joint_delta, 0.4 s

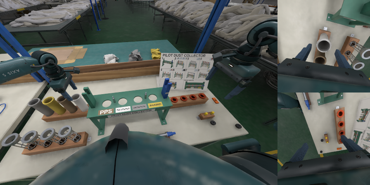R joints 89 89 -75 118 -83 103 -60, 338 -408 329, -1 0 -100, 100 0 -1, 110. L joints 90 51 -97 85 -89 82 -56, 520 307 216, 0 0 -100, -100 0 0, 78. Torso joints 431. Base. Head -10 48. Camera 107 -13 617, 66 -11 -75, -17 -99 0

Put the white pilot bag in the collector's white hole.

R498501498501498497500500 L477493478489491460498500 T502
